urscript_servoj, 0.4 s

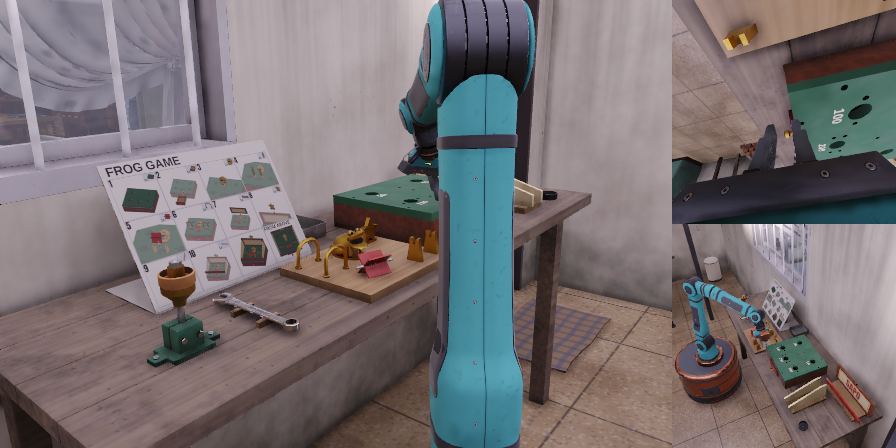R joints -6 2 105 -20 55 50, 746 6 910, 35 -25 -90, 57 82 -1, 22. Base. Camera -584 81 1224, 95 13 -28, 13 -99 -3
servoj([-0.1008, 0.0432, 1.8249, -0.3515, 0.9609, 0.8667])
rq_move(205)
set_base([0.000, 0.000, 0.0000])

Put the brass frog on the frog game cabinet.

servoj([-0.2960, -0.0378, 1.9177, -0.4576, 0.9943, 1.0990])
rq_move(29)
set_base([0.000, 0.000, 0.0001])
